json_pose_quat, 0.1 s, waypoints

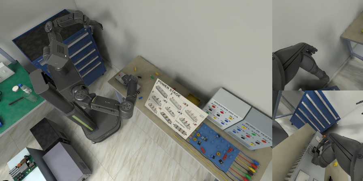R 429 -121 53, 6 10 -99, -20 98 9, 8, tips 15 24 90, 15 53 92, 6 37 54, -8 35 49, -18 35 44. L 448 330 313, 0 0 -100, -100 0 0, 81, tips 13 10 103, 18 -89 104, 3 -90 105, -11 -90 102, -24 -88 86. Base. Camera 180 -802 1211, 21 42 -88, 83 -55 -7
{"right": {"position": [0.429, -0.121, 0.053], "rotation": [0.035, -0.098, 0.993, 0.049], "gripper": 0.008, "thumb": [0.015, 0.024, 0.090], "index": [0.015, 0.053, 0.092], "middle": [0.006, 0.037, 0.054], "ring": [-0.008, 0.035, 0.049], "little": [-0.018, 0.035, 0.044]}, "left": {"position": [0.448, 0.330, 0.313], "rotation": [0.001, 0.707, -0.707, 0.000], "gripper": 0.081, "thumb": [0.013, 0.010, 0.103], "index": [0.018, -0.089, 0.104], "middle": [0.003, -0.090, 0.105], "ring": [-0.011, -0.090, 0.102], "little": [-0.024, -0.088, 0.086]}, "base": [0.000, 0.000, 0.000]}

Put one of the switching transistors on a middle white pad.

{"right": {"position": [0.429, -0.121, 0.050], "gripper": 0.000, "thumb": [0.014, 0.028, 0.089], "index": [0.016, 0.048, 0.090], "middle": [0.006, 0.037, 0.055]}}
